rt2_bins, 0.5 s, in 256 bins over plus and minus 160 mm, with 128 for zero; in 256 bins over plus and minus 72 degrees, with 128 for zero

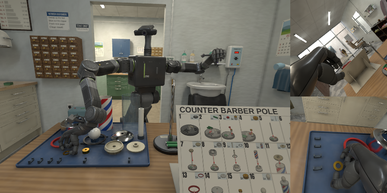R 411 -627 4, 21 -31 -93, -83 -56 0, 26, tips 17 19 106, 16 75 107, 6 44 74, -10 41 66, -21 39 59. L 442 267 427, 48 -51 -71, -39 60 -69, 16, tips 15 -31 124, 21 -62 125, 4 -62 126, -12 -62 122, -28 -65 109. Base. Camera 1067 -584 397, -86 46 -22, 47 88 2

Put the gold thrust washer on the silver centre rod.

0 129 129 126 127 128 129 188 127 129 128 128 127 128 128 128 128 128 128 128 128 128 128 128 128 128 128 128 128 213 128 128 128 128 128 128 128 128 128 128 128 128 128 128 128 128 128 128
